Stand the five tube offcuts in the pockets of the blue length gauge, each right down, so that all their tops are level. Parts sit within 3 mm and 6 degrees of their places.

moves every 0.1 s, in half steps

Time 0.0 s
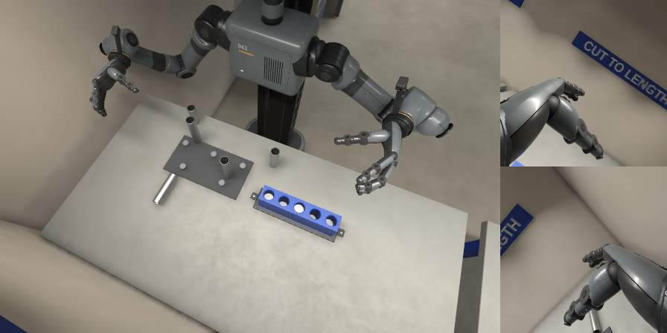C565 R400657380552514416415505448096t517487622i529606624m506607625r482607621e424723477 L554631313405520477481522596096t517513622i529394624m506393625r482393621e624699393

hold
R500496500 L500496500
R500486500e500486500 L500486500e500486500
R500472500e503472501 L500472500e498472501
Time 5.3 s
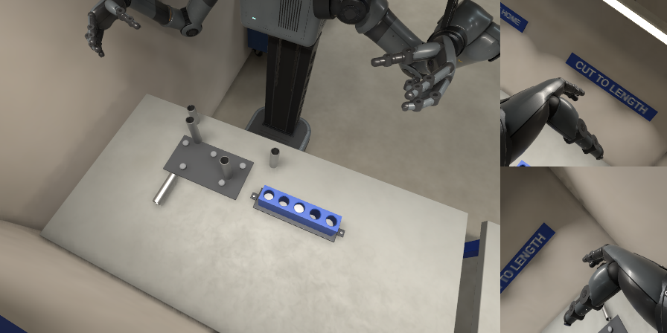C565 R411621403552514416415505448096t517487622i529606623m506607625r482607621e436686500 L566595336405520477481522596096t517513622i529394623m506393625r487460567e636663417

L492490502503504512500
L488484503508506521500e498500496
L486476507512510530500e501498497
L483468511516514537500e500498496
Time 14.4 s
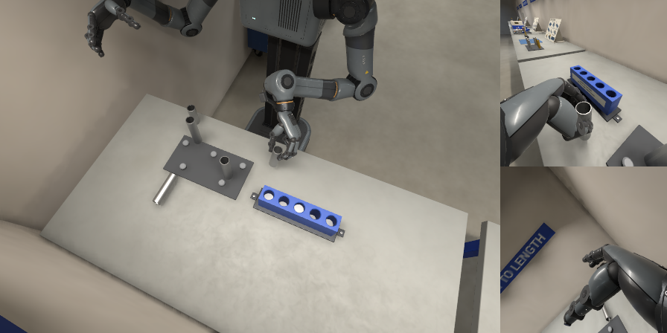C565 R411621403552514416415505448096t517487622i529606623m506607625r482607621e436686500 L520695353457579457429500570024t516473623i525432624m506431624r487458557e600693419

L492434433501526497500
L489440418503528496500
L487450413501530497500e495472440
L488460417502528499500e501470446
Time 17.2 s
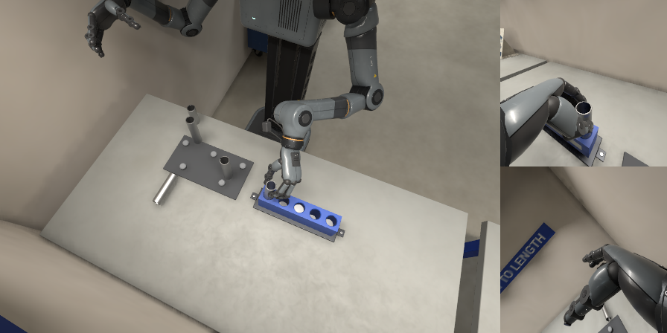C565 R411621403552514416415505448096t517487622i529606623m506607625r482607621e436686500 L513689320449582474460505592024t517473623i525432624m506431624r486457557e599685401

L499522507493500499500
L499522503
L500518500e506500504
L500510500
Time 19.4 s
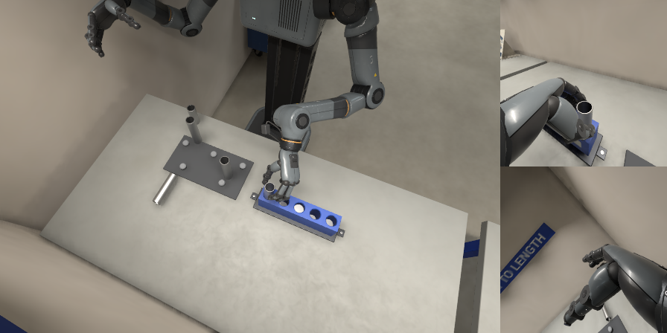C565 R411621403552514416415505448096t517487622i529606623m506607625r482607621e436686500 L513693321449582472460506592037t517481623i526426625m506426624r487460566e600686404

L508462507i500496500
L502444508498504501500t500505500i500495500m500495500
L488436508499508503500t500503500i500498500m500498500
L455450504503514505500t500505500i500495500m500495500e477486467
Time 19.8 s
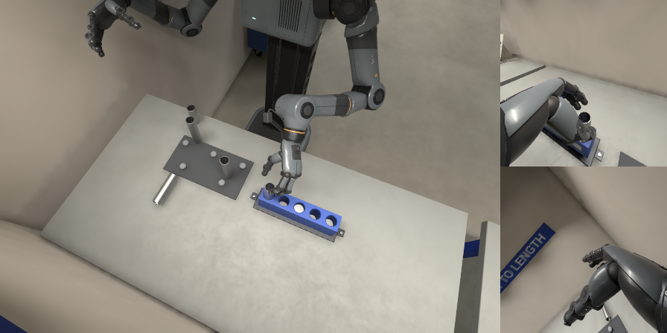C565 R412621403552514416415505448096t517487622i529606623m506607625r482607621e436686500 L512681322447581474464506593046t517485623i526422625m506422624r487460566e599685401

L425470501504518507500
L414486515504520507500
L416494538502522508500
L437496562502522508500
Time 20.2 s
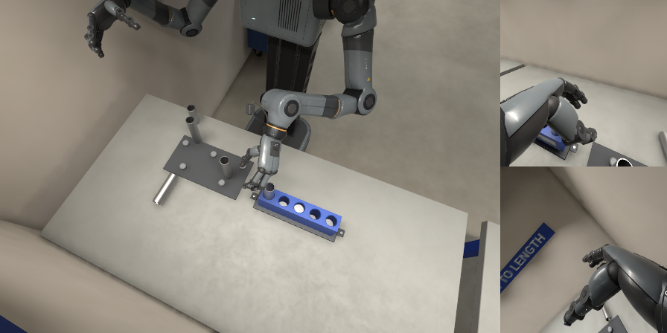C565 R411621403552514416415505448096t517487622i529606623m506607625r482607621e436686501 L494678328439578485479502598053t517488623i527418625m506418624r487460566e591684396

L458500578502520508500e502512517
L469512573501516506500
L472524556501514506500
L474530533503512505500
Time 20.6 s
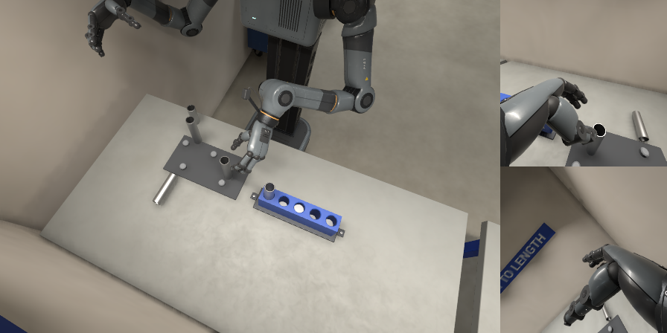C565 R412621403552514416415505448096t517487622i529606623m506607625r482607621e436686500 L487682343434575493490501600053t517488623i527418625m506418624r487460566e591687400

L480532514502510504500
L489520505
hold
hold
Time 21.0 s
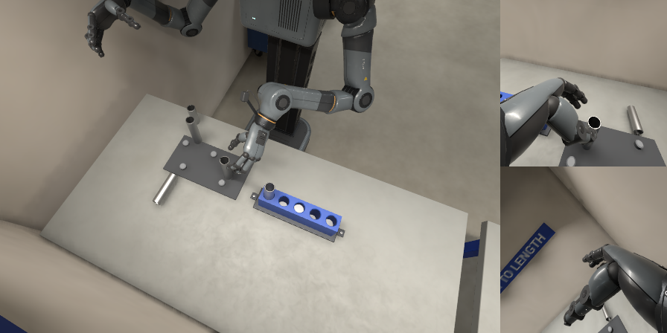C565 R411621403552514416415505448096t517487622i529606623m506607625r482607621e436686500 L485685344433575495493500600053t517488623i527418625m506418624r487460566e592688402

L502500499
hold
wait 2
L492514502500502500500
L483530502
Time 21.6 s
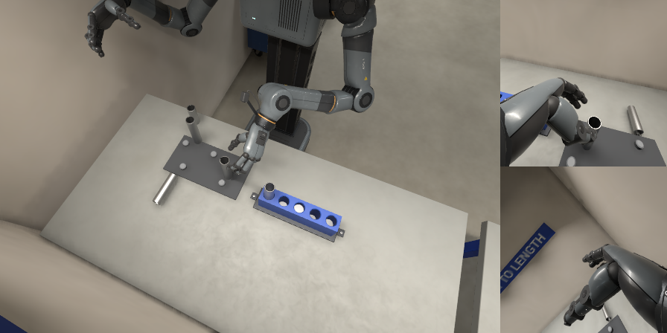C565 R411621403552514416415505448096t517487622i529606623m506607625r482607621e436686500 L484686344433575496494500600053t517488623i527418625m506418624r487460566e591688403

L479540502
L476542501t500498500i500503500m500502500
L480538501t500495500i500502500e494504505
L487530500501500502500t500498500i500502500
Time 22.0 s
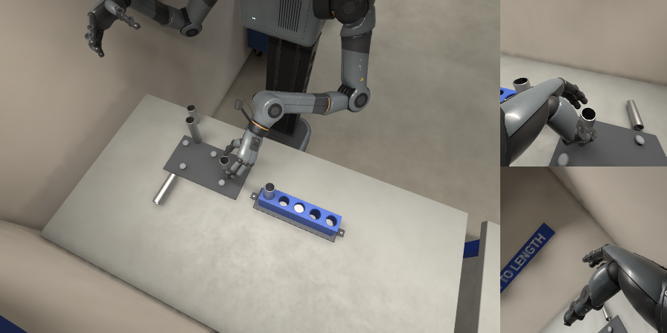C565 R411621403552514416415505448096t517487622i529606623m506607625r482607621e436686500 L479695344433575496494500600050t517486623i527420625m506419624r487460566e589690404

L493516499
hold
hold
Lt500498500i500503500m500503500
Lt500492500i499508500m500508500
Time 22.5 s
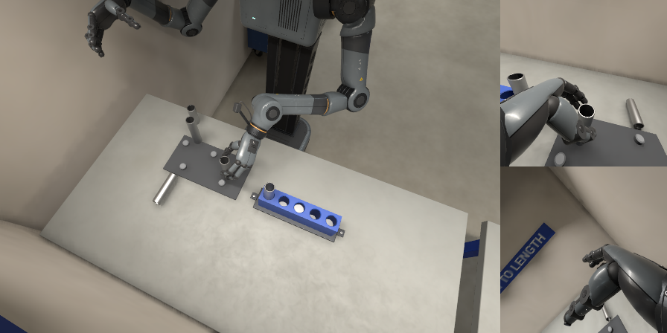C565 R411621403552514416415505448096t517487622i529606623m506607625r482607621e436686501 L478697344433574496494500600048t517485623i527421625m506420624r487460566e589690405

Lt500489500i499512500m500512500
Lt500489500i499512500m500512500
Lt500495501i500505500m500505500
Lt500503500i500502500m500501500
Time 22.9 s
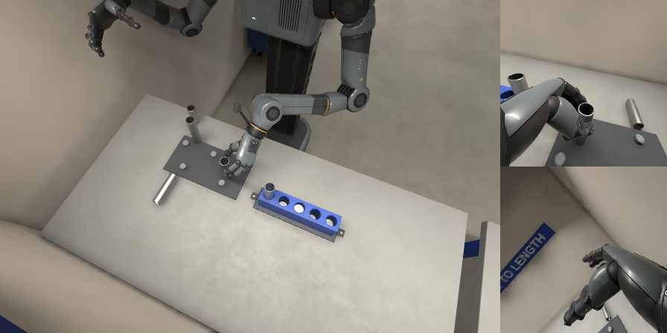C565 R411621403552514416415505448096t517487622i529606623m506607625r482607621e436686501 L478697344433574496494500600027t517476624i525433625m506432625r487460566e589690405

Lt500495499i500502499m500502499
Lt501488497i500506498m500506498r500500497
Lt501482496i499508498m500508497
Lt501484496r500500497
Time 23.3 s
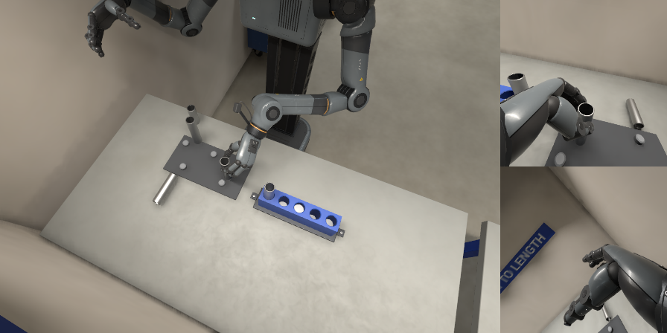C565 R411621403552514416415505448096t517487622i529606623m506607625r482607621e436686501 L478697344433574496494500600025t517475623i525434624m506433624r487460563e589690405

Lt501483496i499510498m500510497r500500497
Lr500500497
Lr500500497
L500498500r500500497
L500482500
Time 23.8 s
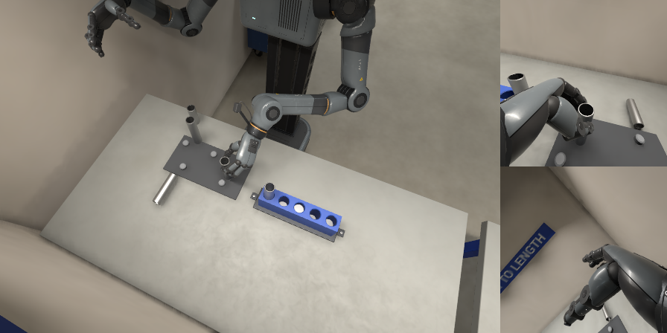C565 R411621403552514416415505448096t517487622i529606623m506607625r482607621e436686501 L478697344433574496494500600025t517476623i525435625m506434624r487460560e589690405

L503462501
L507442501500498500500t503482496r500499498
L515432499499496498500
L529424499499492498500e498486477
